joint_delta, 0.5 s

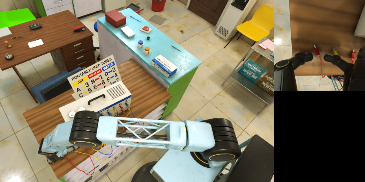R joints -44 83 -6 66 -2 31 137, 676 471 28, 8 -10 -99, -5 -99 10, 31, tips 0 -31 161, 30 124 158, 0 23 161, -30 125 157. Torso joints 901. Base. Camera 147 449 1303, 36 -47 -80, -70 -71 9

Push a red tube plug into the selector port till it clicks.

R573383564767485177428494t500506497i500501500m500500500r500501500 B500500500
